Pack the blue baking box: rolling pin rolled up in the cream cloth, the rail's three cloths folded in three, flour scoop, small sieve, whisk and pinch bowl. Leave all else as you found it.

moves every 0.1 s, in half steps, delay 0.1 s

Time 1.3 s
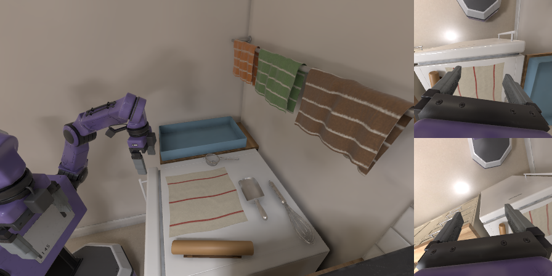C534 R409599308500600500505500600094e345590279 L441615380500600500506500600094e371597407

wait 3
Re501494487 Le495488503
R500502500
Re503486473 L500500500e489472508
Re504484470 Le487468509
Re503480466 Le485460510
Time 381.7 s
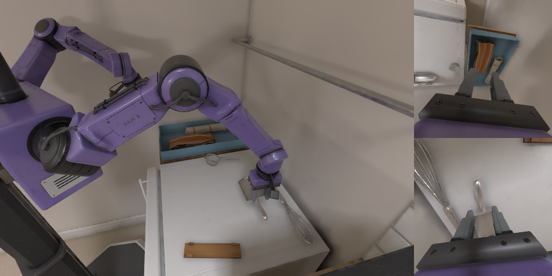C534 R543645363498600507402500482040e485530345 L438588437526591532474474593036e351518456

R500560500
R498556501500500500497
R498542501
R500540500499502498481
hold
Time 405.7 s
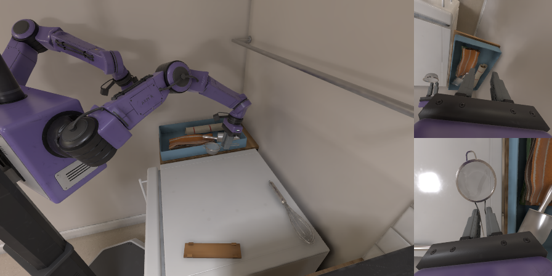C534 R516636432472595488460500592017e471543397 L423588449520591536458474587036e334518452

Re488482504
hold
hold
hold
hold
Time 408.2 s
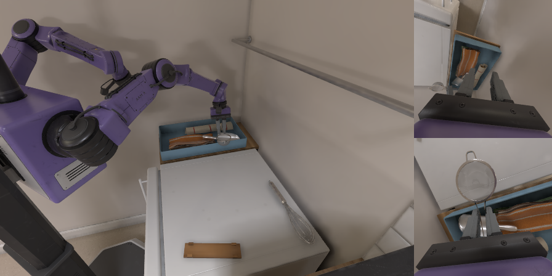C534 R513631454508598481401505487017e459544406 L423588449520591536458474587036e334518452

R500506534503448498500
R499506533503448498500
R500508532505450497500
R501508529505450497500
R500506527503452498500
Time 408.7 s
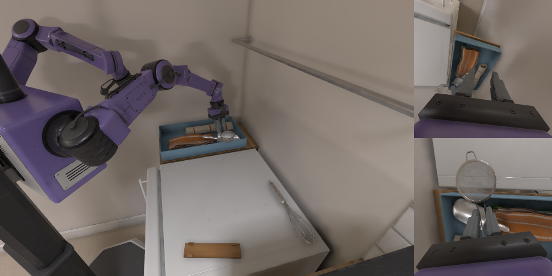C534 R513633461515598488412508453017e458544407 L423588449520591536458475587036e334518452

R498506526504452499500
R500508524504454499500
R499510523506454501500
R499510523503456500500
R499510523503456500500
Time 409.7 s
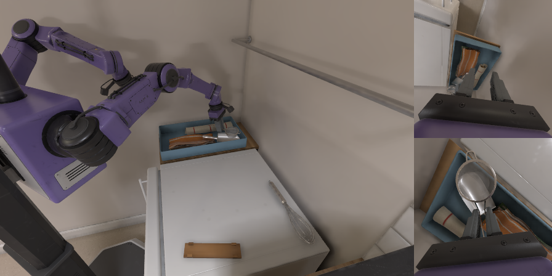C534 R513637470517598504456512411017e460545406 L423588449520591536458475587036e334518452

R502514516503456500500
R500514514503456500500
R502514513504458499500
R501510509504468499500
R501506504503482500500
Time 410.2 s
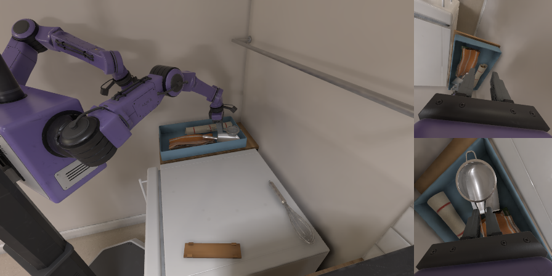C534 R514640473514598511485513402017e464548405 L423588449520591536458475587036e334518452

hold
R498500501
hold
hold
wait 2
R499512498
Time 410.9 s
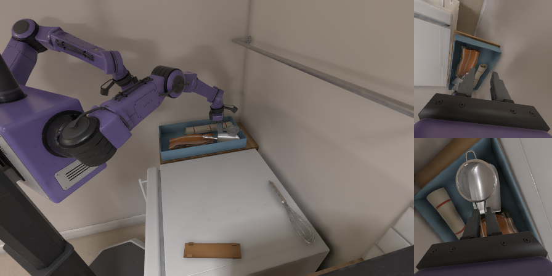C534 R514640474514598513490514401017e465548404 L423588449520591536458475587036e334518452

R498524497
R497536495
R498540497
R498544497
R499542498
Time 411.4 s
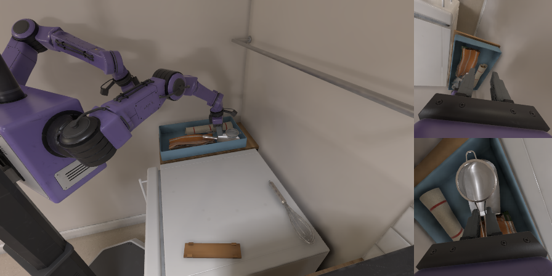C534 R513646473514598513490514401017e465551404 L423588449520591536458475587036e334518452

R499530498
hold
R500508500
hold
hold
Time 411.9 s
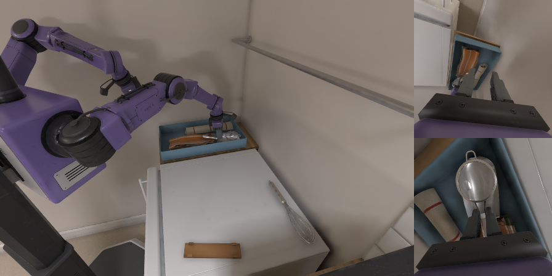C534 R513650473514598513490515402017e466554405 L423588448520591536458474587036e334518452

hold
R500504500
R500498500
hold
R500498500500500500513
R500498500500500500500
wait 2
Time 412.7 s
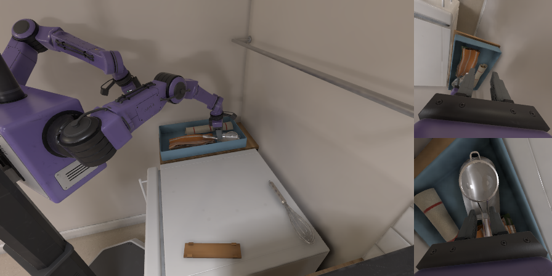C534 R513649473514598513490514401030e466554405 L423588449520591536458475587036e334518452

hold
hold
hold
hold
R500486500
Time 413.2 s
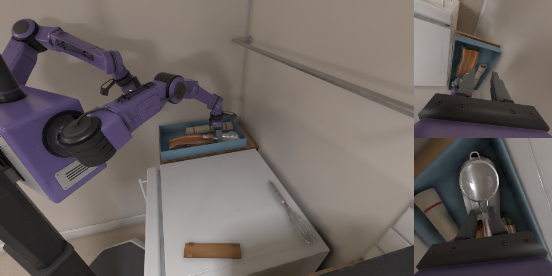C534 R513649473513598513490514401030e466554405 L423588449520591536458475587036e334518452

R499470498
R500444497
R500426497500500500504e490446493
R500418497
R500420497
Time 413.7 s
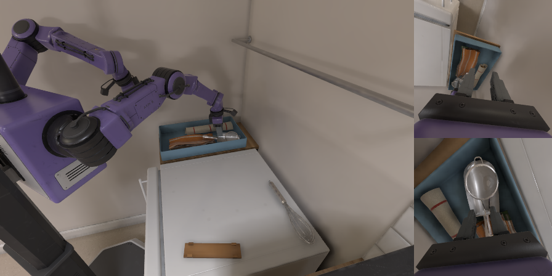C534 R513643473514598513490514402034e465548404 L423588449520591536458475587036e334518452

R502430496
R502442496
R503460498
hold
hold
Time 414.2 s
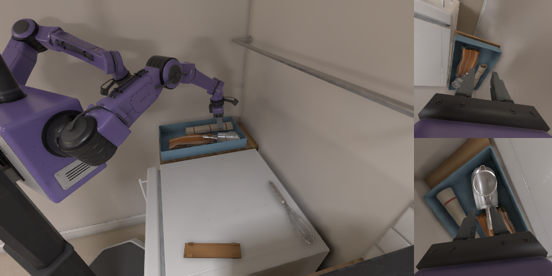C534 R514629472514598513490514402034e464540402 L423588449520591536458475587036e334517452

hold
hold
R513496474499510498503
R529494448499522498504
R542490424498530497500
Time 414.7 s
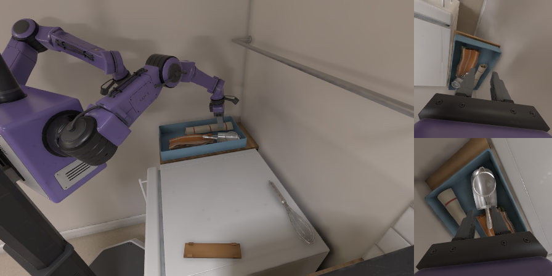C534 R515628471514598512488514402038e464539401 L423588449520591536458475587036e334517452

R546490413498532497500
R549492409498534497500
R549494407496534498500
R551494405496534498500
R552494404498534497504
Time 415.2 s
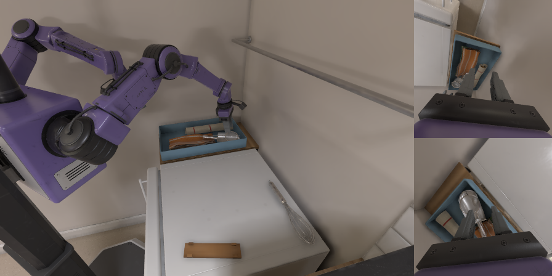C534 R524626454518598507467513407038e465531396 L423588449520591536458475587036e334517452

R554496400498534497500
R556498399498534497500
R558498395496538498500e511488477
R561500388494540499500
R565502381494544499500
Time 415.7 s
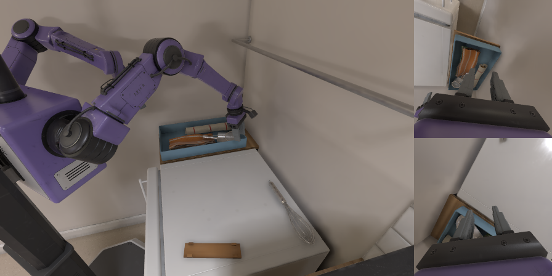C534 R535626434521598501445512417042e468526390 L423588449520591536458475587036e334517452

R568502374494544499500
R570506370494544499503
R570506370494544499500
R568506374496544498500
R562508380496544498500
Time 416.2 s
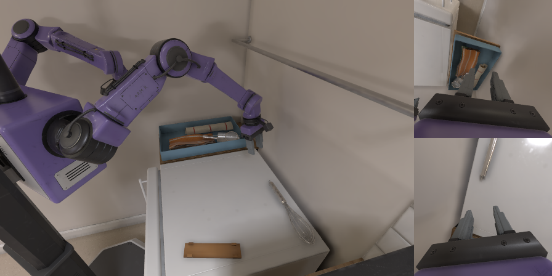C534 R549627409520598491423510437045e473526384 L423588449520591536458475587036e334518452

R554508393496544498500
R546510406494544499500
R538512422494540499500
R531516434494534499500
R525520445497530500500
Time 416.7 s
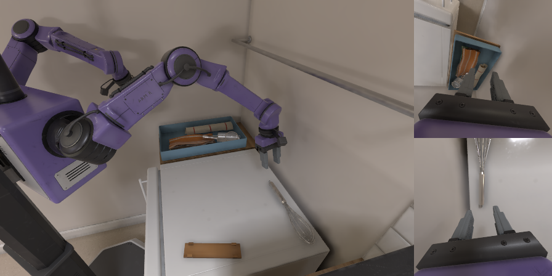C534 R559629389517597483408509462045e480531379 L423588449520591536458475587036e334518452

R523524452497528500500
R516530460497526500500
R512530469497524500500
R508524480497518500500
hold
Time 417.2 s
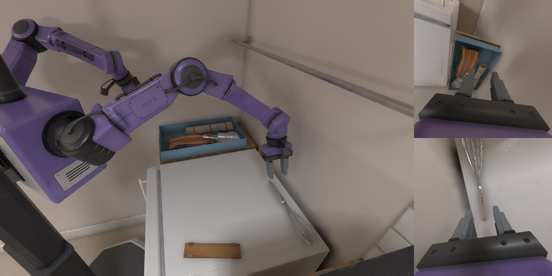C534 R563634380513597478403509479045e484537378 L423588449520591536458474587036e334518452

hold
hold
hold
hold
R503520498501498502500
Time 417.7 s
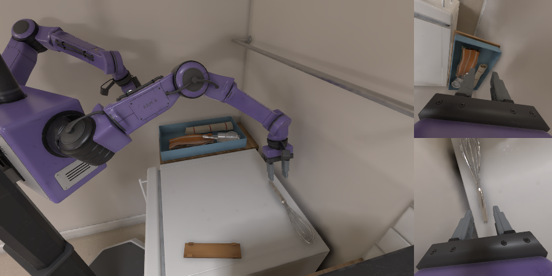C534 R563635380513597477402509482045e485539378 L423588449520591536458474587036e334518452

R508542494501496502497
R512558489500496503500e517548500
R512562486500496503500
R511564487
R508564487500498500496
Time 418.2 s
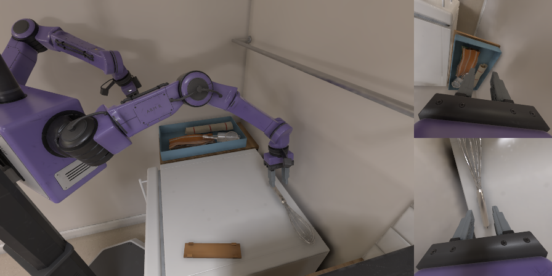C534 R565644378511597477402507480042e488545378 L423588449520591536458475587036e334517452

R507560485
R506554488
R505544489
R504534492
R503524493
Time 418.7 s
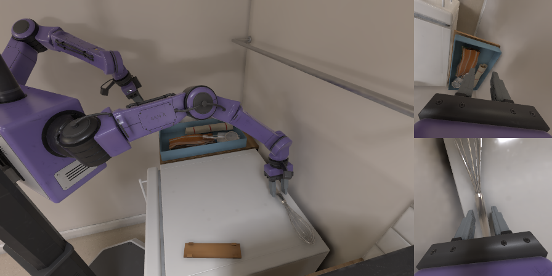C534 R566655376512597477402507479038e490555377 L423588449520591536458475587036e334517452

R501516494
hold
R500504500
hold
hold
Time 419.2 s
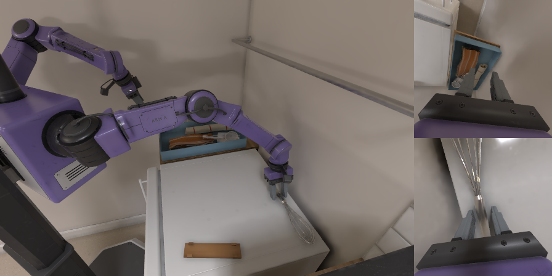C534 R566658375512597478402507480038e491557376 L423588449520591536458474587036e334517452

hold
R500498500500500500492
hold
R500498500500500500492
R500500500500500500492
hold
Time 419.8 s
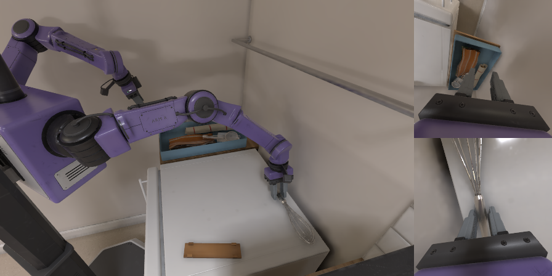C534 R566657375512597478402507479030e491557376 L423588449520591536458474587036e334517452

R500500500500500500492
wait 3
R500500500500500500492
hold
hold
R498480501
R497462502
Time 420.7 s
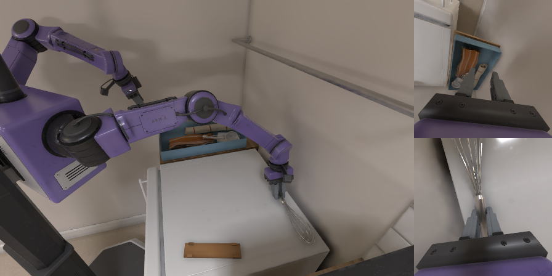C534 R566658375512597477402507479019e491558376 L423588449520591536458474587036e334517452

R495444503
R491438504
R483432514500494500500
R472428527502488499500
R456426546502482499500
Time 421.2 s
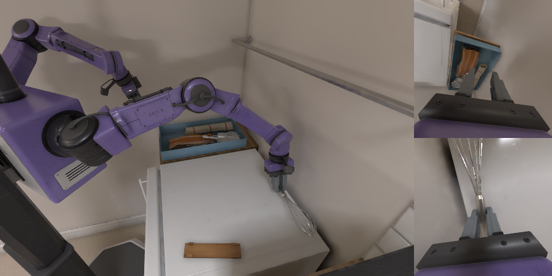C534 R565647376512597478403508478019e489549376 L423588449520591536458474587036e334517452

R442426560502480499500
R432432573502480499500e441420534
R427440581503478500500e437430535
R427452584503474500500e439440531
R428462585503468500500
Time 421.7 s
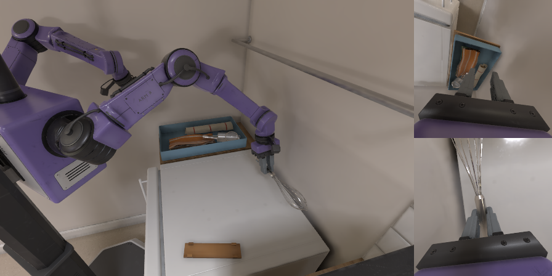C534 R553633389516597482407509465019e479532382 L423588449520591536458474587036e334518452

R429470590504464499500
R427474594506460501500
R426476599506460501500
R422478604506460501500
R423482609504460499500
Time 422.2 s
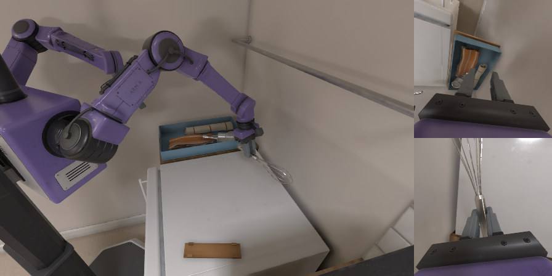C534 R539628408520597490419511443019e469523386 L423588449520591536458474587036e334518452

R423486609506460498500
R425490609506460498500
R426492611506460501500e463494524
R426496614506460501500
R426500616505458504500
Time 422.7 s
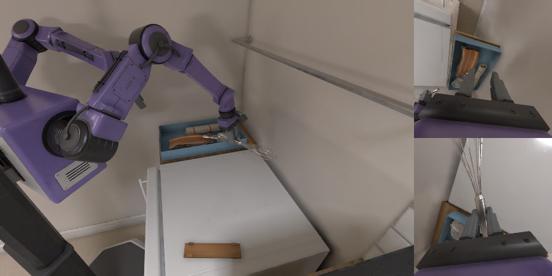C534 R524625430522597499437514423019e460519390 L423588449520591536458474587036e334518452

R425502622505456504500
R424504625505454504500
R424504628505454504500
R425506626506454505500
R430508623506454505500
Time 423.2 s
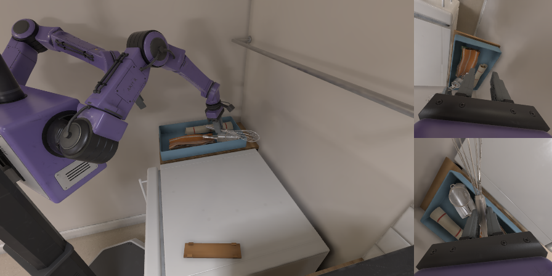C534 R509626454519598508463515408019e456522396 L423588449520591536458474587036e334518452

R434510615508454504500
R442510605507454503500
R450512592507456503500
R458514579505464504500
R466518566502474503500
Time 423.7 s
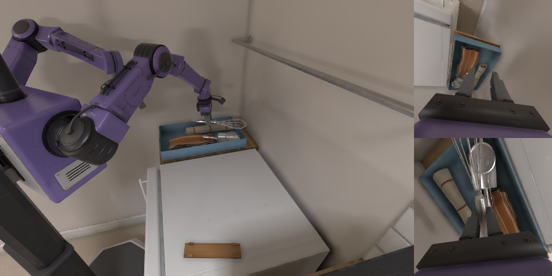C534 R497628476512598517493518402019e457531401 L423588449520591536458474587036e334518452

R472522557502482503500
R474528550501486502500
R480532544503488500500
R483534534503490500500
R489524523501492502500
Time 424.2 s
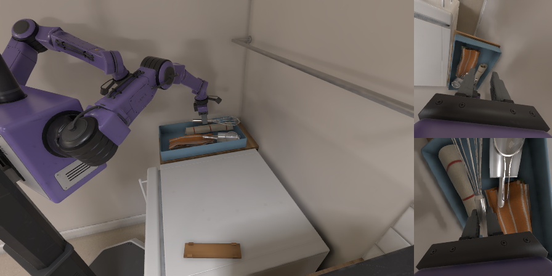C534 R492633487508598519505519402019e457542406 L423588449520591536458474587036e334518452

R495514511
hold
hold
hold
hold
R492512499502502499500
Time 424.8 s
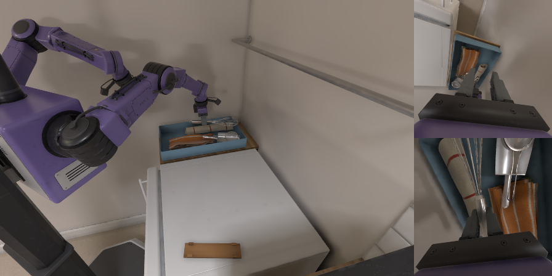C534 R491636489507598519507519402019e458546408 L423588449520591536458474587036e334518452

R486526498500502497500
R483536497
R485540496500502497500
R488542496
R490542497
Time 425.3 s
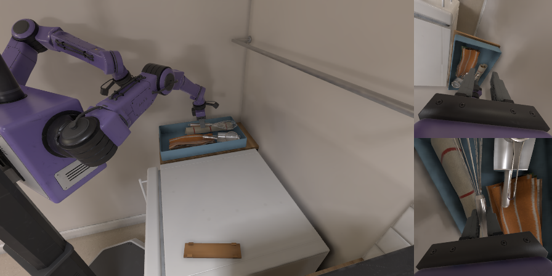C534 R489641488508598520506519402019e456547409 L423588449520591536458475587036e334518452

R494540499
R496536498
R497530500
R499522498
R499516498
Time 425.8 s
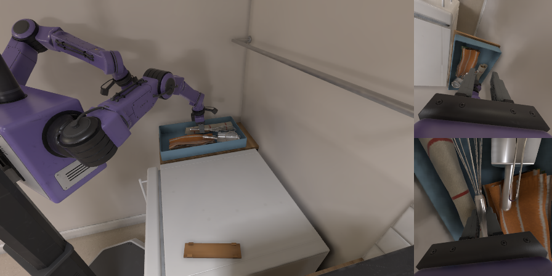C534 R487649488509598520506519402019e456552410 L423588449520591536458475587036e334518452

R500510500
R500506500
hold
hold
hold
hold
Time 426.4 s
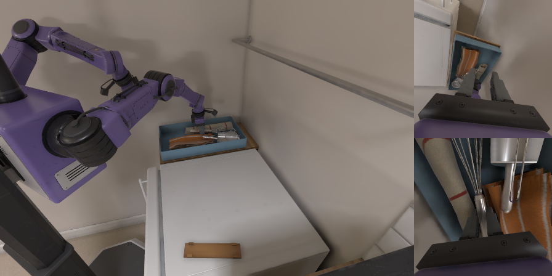C534 R487651488509598520506519402019e456553410 L423588449520591536458475587036e334518452

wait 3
R500504500500500497500
R500508497501500494500
R500508497
R500504497499500496510
R500502497499500498505
hold
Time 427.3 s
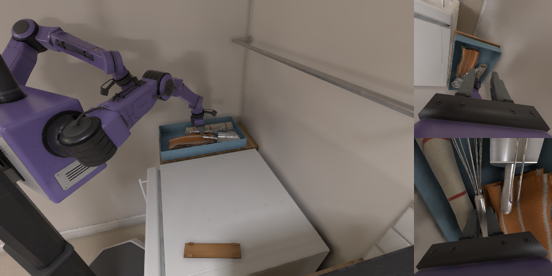C534 R488652488512597520507519402030e455553411 L423588449520591536458475587036e334518452

hold
hold
R499500498
hold
hold
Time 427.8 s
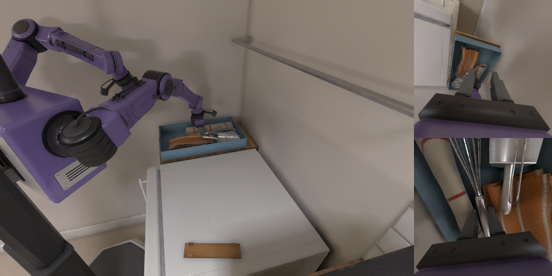C534 R488652487512597520507519402024e455553411 L423588449520591536458475587036e334518452

hold
hold
R498482497e492480499
R494458492500500500503
R490424485
R485400476500502500503
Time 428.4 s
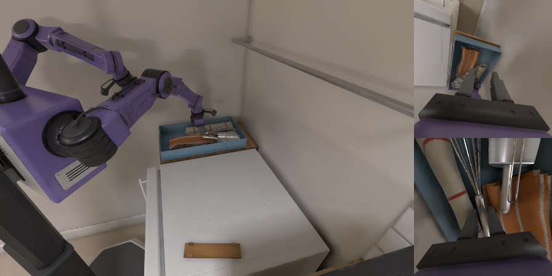C534 R487650487512597520507519402026e454551411 L423588449520591536458475587036e334518452

R485390464503508500500
R483392448505518504500
R481404432506524505500
R481414421507528507504
R478428413509530506500
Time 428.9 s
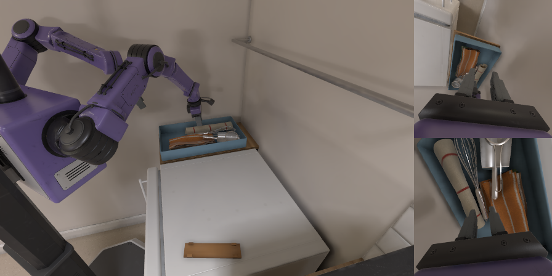C534 R484630480513597522500522402029e451529404 L423588449520591536458475587036e334518452

R476438407510532507500
R474448401510532507500e460414430
R473456396510534507503e459422428
R471464390507534507500
R470474392507532507500
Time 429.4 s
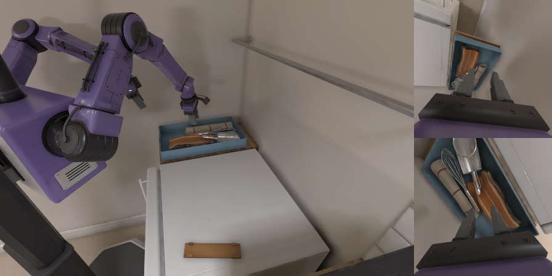C534 R480618462514596526479529407036e444510390 L423588449520591536458475587036e334518452

R477484419505524504500
R485492452502514503500
hold
hold
hold
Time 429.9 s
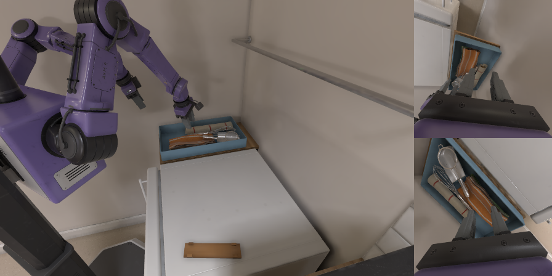C534 R476614447515595528464532412036e439502380 L423588448520591536458474587036e334517452

hold
hold
B500500495
B500500487
B500500478
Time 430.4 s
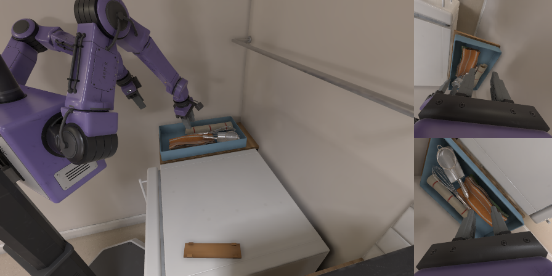C534 R476614447515595527464531412036e439502380 L423588448520591536458475587036e334517452

R503502498 B500500469
L503500498 B500500460
B500500452
B500500446
R500500497 B500500439
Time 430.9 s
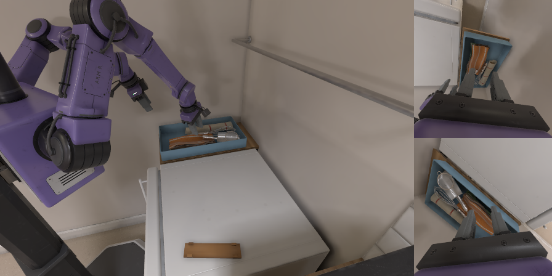C534 R486614432518595525453531417036e441502370 L434588440525591533469475592036e346517455

B500500433
L500500497 B500500428
B500500424
R500498497 B500500421
B500500418
